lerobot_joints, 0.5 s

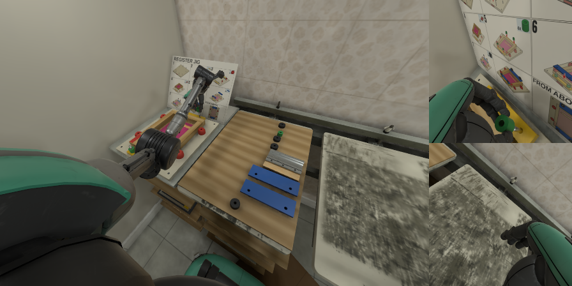R joints 12 42 16 126 43 -94 14, 445 -331 956, 2 -2 -100, 100 -1 2, 96, tips 15 -12 123, 21 106 124, 4 106 125, -13 107 122, -28 104 102. L joints 60 22 -8 57 -13 -91 58, 637 484 889, 0 -1 -100, -34 -94 1, 16, tips 15 -30 124, 24 -62 125, 6 -60 125, -10 -43 56, -22 -41 51. Torso joints 230. Base. Head 30 38. Camera 119 71 1287, 60 38 -71, 49 -87 -4
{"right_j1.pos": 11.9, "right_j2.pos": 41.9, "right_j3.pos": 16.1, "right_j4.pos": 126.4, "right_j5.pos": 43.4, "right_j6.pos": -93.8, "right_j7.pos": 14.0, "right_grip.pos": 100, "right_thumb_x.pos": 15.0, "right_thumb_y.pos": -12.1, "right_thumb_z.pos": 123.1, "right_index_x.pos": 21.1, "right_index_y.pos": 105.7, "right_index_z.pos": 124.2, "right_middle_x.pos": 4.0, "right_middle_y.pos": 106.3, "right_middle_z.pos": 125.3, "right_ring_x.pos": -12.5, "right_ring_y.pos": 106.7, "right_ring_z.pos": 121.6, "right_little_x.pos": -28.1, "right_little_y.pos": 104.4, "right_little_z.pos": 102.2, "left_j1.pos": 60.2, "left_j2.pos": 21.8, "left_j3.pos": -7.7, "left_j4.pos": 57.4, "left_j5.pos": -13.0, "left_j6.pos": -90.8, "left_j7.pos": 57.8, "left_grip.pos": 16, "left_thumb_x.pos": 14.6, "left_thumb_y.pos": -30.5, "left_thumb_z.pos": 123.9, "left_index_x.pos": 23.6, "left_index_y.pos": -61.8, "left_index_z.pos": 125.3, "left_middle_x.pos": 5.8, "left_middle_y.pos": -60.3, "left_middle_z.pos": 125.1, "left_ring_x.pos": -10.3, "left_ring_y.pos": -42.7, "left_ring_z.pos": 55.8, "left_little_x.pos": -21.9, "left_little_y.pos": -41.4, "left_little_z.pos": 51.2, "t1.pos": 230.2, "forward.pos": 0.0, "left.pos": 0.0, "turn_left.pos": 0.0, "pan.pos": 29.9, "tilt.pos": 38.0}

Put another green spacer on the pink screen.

{"right_j1.pos": 11.9, "right_j2.pos": 41.9, "right_j3.pos": 16.1, "right_j4.pos": 126.4, "right_j5.pos": 43.4, "right_j6.pos": -93.8, "right_j7.pos": 14.0, "right_grip.pos": 100, "right_thumb_x.pos": 14.9, "right_thumb_y.pos": -12.0, "right_thumb_z.pos": 123.1, "right_index_x.pos": 21.1, "right_index_y.pos": 105.6, "right_index_z.pos": 124.3, "right_middle_x.pos": 3.9, "right_middle_y.pos": 106.3, "right_middle_z.pos": 125.3, "right_ring_x.pos": -12.6, "right_ring_y.pos": 106.7, "right_ring_z.pos": 121.6, "right_little_x.pos": -28.2, "right_little_y.pos": 104.3, "right_little_z.pos": 102.2, "left_j1.pos": 59.4, "left_j2.pos": 21.7, "left_j3.pos": -7.6, "left_j4.pos": 56.8, "left_j5.pos": -13.1, "left_j6.pos": -89.7, "left_j7.pos": 58.4, "left_grip.pos": 1, "left_thumb_x.pos": 15.4, "left_thumb_y.pos": -46.4, "left_thumb_z.pos": 118.9, "left_index_x.pos": 22.1, "left_index_y.pos": -52.9, "left_index_z.pos": 122.5, "left_middle_x.pos": 5.5, "left_middle_y.pos": -53.0, "left_middle_z.pos": 121.7, "left_ring_x.pos": -10.7, "left_ring_y.pos": -42.2, "left_ring_z.pos": 56.3, "left_little_x.pos": -21.2, "left_little_y.pos": -40.6, "left_little_z.pos": 51.9, "t1.pos": 230.2, "forward.pos": 0.0, "left.pos": -0.2, "turn_left.pos": 0.0, "pan.pos": 29.9, "tilt.pos": 38.0}
